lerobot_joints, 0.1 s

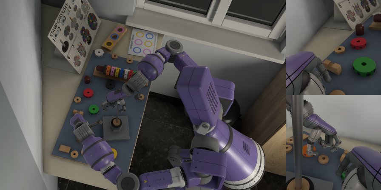R joints 125 48 -80 118 67 -65 71, 540 -51 83, -6 34 -94, 99 17 0, 34, tips 15 13 110, 15 81 113, 6 43 74, -10 40 66. L joints 117 29 -74 70 93 -58 8, 660 29 33, -19 -28 -94, -82 58 0, 27, tips 16 -18 107, 16 -75 108, 6 -44 74, -10 -40 66. Torso joints 245. Base. Camera 390 740 1539, 2 -54 -84, -97 -21 12
{"right_j1.pos": 125.0, "right_j2.pos": 48.4, "right_j3.pos": -79.8, "right_j4.pos": 118.3, "right_j5.pos": 67.5, "right_j6.pos": -64.7, "right_j7.pos": 70.9, "right_grip.pos": 36, "right_thumb_x.pos": 15.4, "right_thumb_y.pos": 13.1, "right_thumb_z.pos": 110.5, "right_index_x.pos": 15.2, "right_index_y.pos": 81.3, "right_index_z.pos": 112.5, "right_middle_x.pos": 6.2, "right_middle_y.pos": 43.3, "right_middle_z.pos": 73.8, "right_ring_x.pos": -9.9, "right_ring_y.pos": 40.2, "right_ring_z.pos": 65.7, "left_j1.pos": 117.3, "left_j2.pos": 28.5, "left_j3.pos": -74.2, "left_j4.pos": 70.3, "left_j5.pos": 93.0, "left_j6.pos": -58.4, "left_j7.pos": 7.9, "left_grip.pos": 28, "left_thumb_x.pos": 16.2, "left_thumb_y.pos": -18.0, "left_thumb_z.pos": 106.8, "left_index_x.pos": 16.3, "left_index_y.pos": -75.3, "left_index_z.pos": 107.8, "left_middle_x.pos": 6.4, "left_middle_y.pos": -43.9, "left_middle_z.pos": 73.8, "left_ring_x.pos": -9.9, "left_ring_y.pos": -40.1, "left_ring_z.pos": 65.7, "t1.pos": 244.5, "forward.pos": 0.0, "left.pos": 0.0, "turn_left.pos": 0.0}

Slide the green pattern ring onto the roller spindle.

{"right_j1.pos": 123.2, "right_j2.pos": 45.5, "right_j3.pos": -80.3, "right_j4.pos": 110.3, "right_j5.pos": 63.5, "right_j6.pos": -64.4, "right_j7.pos": 72.4, "right_grip.pos": 39, "right_thumb_x.pos": 14.7, "right_thumb_y.pos": 10.8, "right_thumb_z.pos": 113.3, "right_index_x.pos": 15.2, "right_index_y.pos": 83.3, "right_index_z.pos": 115.4, "right_middle_x.pos": 6.2, "right_middle_y.pos": 43.5, "right_middle_z.pos": 73.6, "right_ring_x.pos": -9.9, "right_ring_y.pos": 40.2, "right_ring_z.pos": 65.8, "left_j1.pos": 117.4, "left_j2.pos": 28.5, "left_j3.pos": -74.3, "left_j4.pos": 70.4, "left_j5.pos": 93.0, "left_j6.pos": -58.4, "left_j7.pos": 7.9, "left_grip.pos": 28, "left_thumb_x.pos": 15.8, "left_thumb_y.pos": -18.0, "left_thumb_z.pos": 107.3, "left_index_x.pos": 16.3, "left_index_y.pos": -74.6, "left_index_z.pos": 107.6, "left_middle_x.pos": 6.5, "left_middle_y.pos": -44.0, "left_middle_z.pos": 73.6, "left_ring_x.pos": -9.9, "left_ring_y.pos": -40.2, "left_ring_z.pos": 65.4, "t1.pos": 244.5, "forward.pos": -0.2, "left.pos": 0.3, "turn_left.pos": 0.0}
